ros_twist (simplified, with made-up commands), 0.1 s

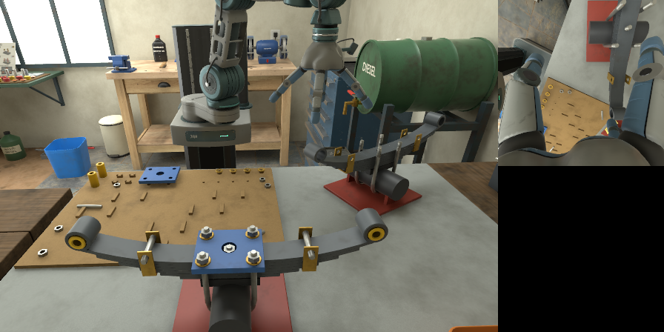R 442 364 250, 0 0 -100, 95 -30 0, 160, tips 0 -93 158, 120 0 141, 0 92 158, -121 0 140. Base. Camera 1218 165 487, -89 2 -46, 3 100 -2

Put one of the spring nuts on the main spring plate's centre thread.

twist: {linear: {x: 0.001, y: -0.006, z: -0.001}, angular: {x: 0.00, y: 0.00, z: 0.00}}
gripper: {position: 0.160}
thumb: {thumb_x: 0.000, thumb_y: 0.041, thumb_z: 0.000}
index: {index_x: 0.000, index_y: 0.000, index_z: 0.000}
middle: {middle_x: 0.000, middle_y: -0.049, middle_z: 0.005}
ring: {ring_x: -0.011, ring_y: 0.000, ring_z: -0.008}
cmd_vel: {linear: {x: 0.000, y: 0.000}, angular: {z: 0.00}}
